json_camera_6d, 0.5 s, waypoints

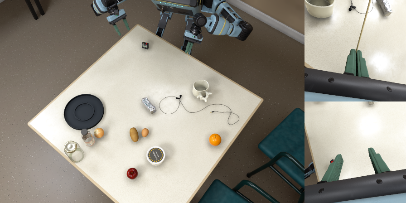R -179 -445 1887, 41 80 44, -77 56 -30, 58. L 222 -316 1884, -31 83 47, -95 -27 -15, 1. Base. Camera 1680, -3 -49 -87
{"right": {"position": [-0.179, -0.445, 1.887], "rotation": [0.485, 0.219, -0.846, -0.773, 0.561, -0.298], "gripper": 0.058}, "left": {"position": [0.222, -0.316, 1.884], "rotation": [-0.007, 0.492, -0.870, -0.952, -0.270, -0.145], "gripper": 0.001}, "base": [0.000, 0.000, 0.000]}

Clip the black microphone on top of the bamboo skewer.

{"right": {"position": [-0.180, -0.444, 1.887], "rotation": [0.485, 0.220, -0.846, -0.773, 0.561, -0.298], "gripper": 0.058}, "left": {"position": [0.221, -0.316, 1.884], "rotation": [-0.007, 0.497, -0.868, -0.953, -0.267, -0.145], "gripper": 0.000}, "base": [0.016, 0.068, -0.031]}
